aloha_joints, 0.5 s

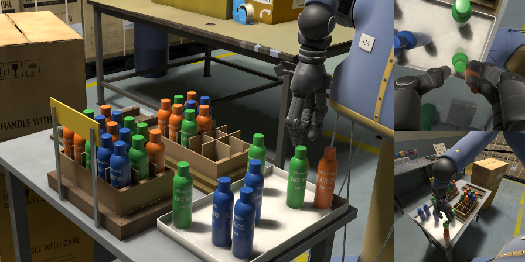R joints 126 4 -108 118 -60 24 -1, 529 163 201, 0 0 -100, -90 -44 0, 30, tips 0 -27 177, 15 26 178, -15 25 178. Torso joints 607. Base. Camera 1288 1064 706, -43 -81 -40, -89 46 3
[2.198, 0.067, -1.883, 2.063, -1.041, 0.423, -0.016, 0.20, 0.000, -0.027, 0.177, 0.015, 0.026, 0.178, -0.015, 0.025, 0.178, 0.607, 0.000, 0.000, 0.000]

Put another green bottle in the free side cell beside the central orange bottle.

[2.166, 0.055, -1.902, 2.064, -1.036, 0.385, -0.015, 0.20, 0.000, -0.027, 0.177, 0.015, 0.026, 0.178, -0.015, 0.024, 0.178, 0.607, 0.000, 0.000, 0.000]
